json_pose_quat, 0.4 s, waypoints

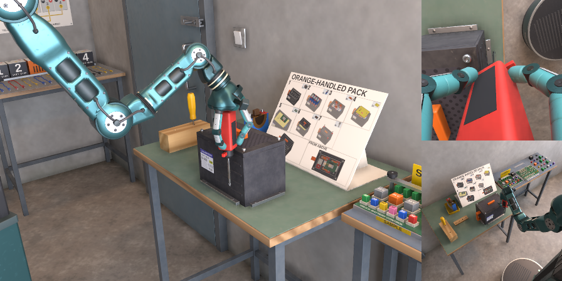R 486 -239 192, -2 -2 -100, -58 81 -1, 42, tips 0 -27 151, 26 15 151, -27 16 152. Base. Camera -454 -916 630, 74 58 -35, 60 -80 -7
{"arm": {"position": [0.486, -0.239, 0.192], "rotation": [0.011, 0.304, -0.952, 0.007], "gripper": 0.042, "thumb": [0.000, -0.027, 0.151], "index": [0.026, 0.015, 0.151], "middle": [-0.027, 0.016, 0.152]}, "base": [0.000, 0.000, 0.000]}

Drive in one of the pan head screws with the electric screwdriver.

{"arm": {"position": [0.473, -0.235, 0.268], "rotation": [0.010, 0.305, -0.952, 0.007], "gripper": 0.027, "thumb": [-0.001, 0.000, 0.138], "index": [-0.013, 0.000, 0.128], "middle": [0.013, -0.006, 0.124]}}
